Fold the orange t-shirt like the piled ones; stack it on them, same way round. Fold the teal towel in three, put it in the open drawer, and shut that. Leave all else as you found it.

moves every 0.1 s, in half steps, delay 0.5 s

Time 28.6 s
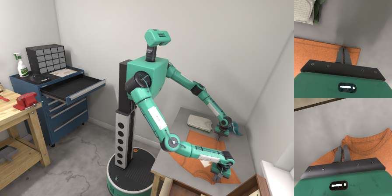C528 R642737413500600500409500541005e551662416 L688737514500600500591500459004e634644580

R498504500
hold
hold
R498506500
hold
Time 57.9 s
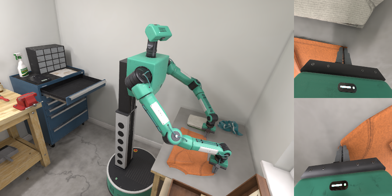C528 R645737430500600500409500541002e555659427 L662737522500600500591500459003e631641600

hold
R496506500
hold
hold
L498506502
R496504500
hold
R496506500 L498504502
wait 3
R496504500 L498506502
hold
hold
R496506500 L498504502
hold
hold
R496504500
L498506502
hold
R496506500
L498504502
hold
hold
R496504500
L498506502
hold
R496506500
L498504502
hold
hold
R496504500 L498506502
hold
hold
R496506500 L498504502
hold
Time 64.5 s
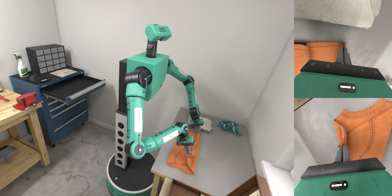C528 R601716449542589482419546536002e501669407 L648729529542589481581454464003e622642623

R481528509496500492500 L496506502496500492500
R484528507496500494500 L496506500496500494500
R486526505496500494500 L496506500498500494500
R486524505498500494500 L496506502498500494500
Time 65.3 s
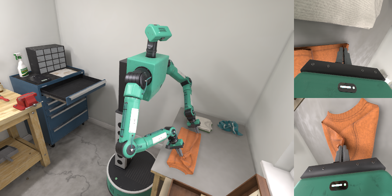C528 R590730454553581476426558533002e488673411 L646733530553581476574442467003e618647626

R498498500 L498498500
R494498502 L494498504
R490498503 L490498505
L490498503
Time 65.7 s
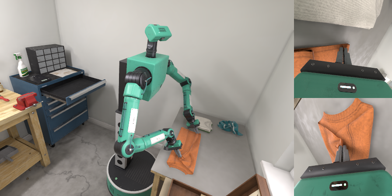C528 R589733455555580476427560533002e486674412 L646734530555580476573440468003e617648626

R496498502
hold
hold
hold
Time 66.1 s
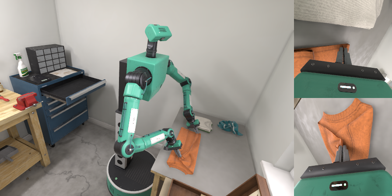C528 R588733455555580476427560533002e486674412 L645734530555580476573440468003e617648626

R498498500500502498516 L498498502500500500515
hold
R498498500500500500500
hold
hold
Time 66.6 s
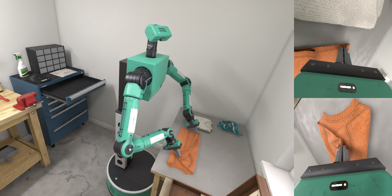C528 R588733455555580476427560533002e485674412 L644734530555580476573440468003e617648626

hold
hold
hold
R498500502
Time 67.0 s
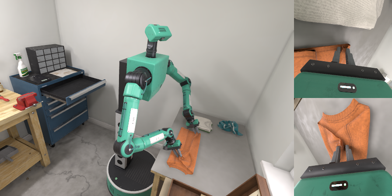C528 R588733455555580476427560533018e485674412 L644734530555580476573440468018e617648626

R492500504 L492498504
R484498507 L484498505
R477498509 L479498509
R475498511 L477498511
R475496511 L475496513
R473494513 L471494512
R469490514e488494497 L469490512
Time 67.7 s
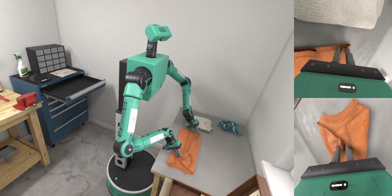C528 R587733456555580476427560533018e485674412 L644734531555580476573440468018e617648627

R469486512 L469486514
R473482511 L473482513
R477480509 L477478509
R484476507 L486474507
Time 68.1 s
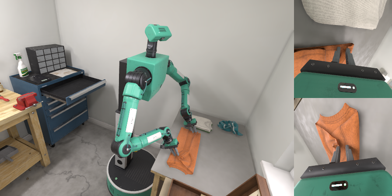C528 R582733458555580475427560533018e482674413 L639733533555580476573440468018e615649629

R488474505 L490472505e506488508
R490472503 L492472502e508486506
R492472502 L492474502e506488506
R496474502 L494476502
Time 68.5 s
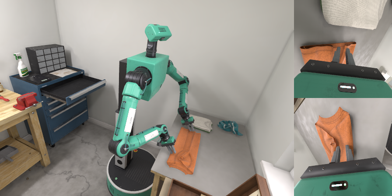C528 R576730460555580476427560533018e478673412 L633730536555580476573440467018e613648632

R498478502 L496478502
R498486502 L498484500
hold
R498498500
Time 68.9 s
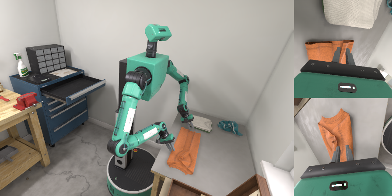C528 R574724461555580476427560533018e477672411 L631725536555580475573440468018e614646634

hold
R500498500500500500490
R514498495502500506500
R529498490505500514500
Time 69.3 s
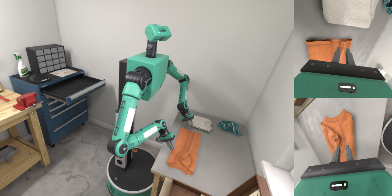C528 R573721462555580476427560533018e477671410 L630721537555580476573440468018e614644635

R539498486509500521500
R545498485511500525500
R549498485513500527500
R553500483512500529500 L498498502
R555502481514500531500
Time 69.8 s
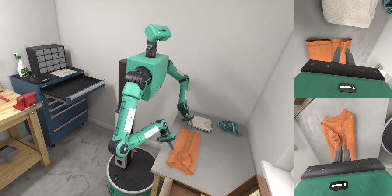C528 R575720461553581476426559533006e478672410 L630721537555580476573440468018e614644635

R557504481514500533500
R557514481514498533500
R555524483514500531500
R537532490513500527500
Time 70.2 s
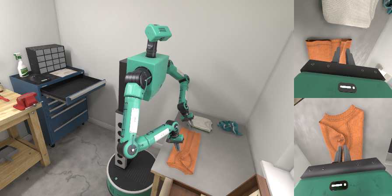C528 R584720458538591482417542537006e491672409 L630721537555580476573440467018e614644635

R518534495509500521500
R504542498505500512500
R500546498
R498530500
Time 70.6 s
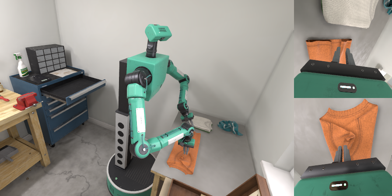C528 R598723453513599494410514540006e508672411 L630721537555580476573440467018e614644635

R498508500498500498500
hold
hold
R486500503
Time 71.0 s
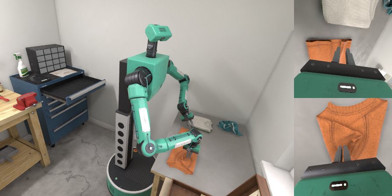C528 R602732452499600500409499541006e517673415 L630721537555580476573440468018e614644635

R471500508
R463500512
R463498512
R461500512
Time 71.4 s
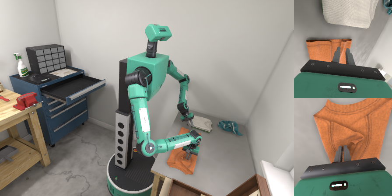C528 R603734452500600499409500541006e517673416 L630721537555580476573440468018e614644635

R459500514502500500500
R457500516
R455498514
R451498515
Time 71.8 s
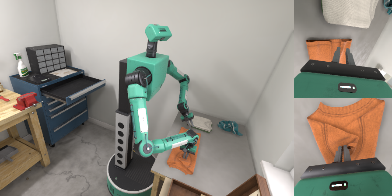C528 R597734454500600499409501541006e513674415 L630721537555580476573440468018e614644635

R451500517
R451498515
R453492513
R461478512
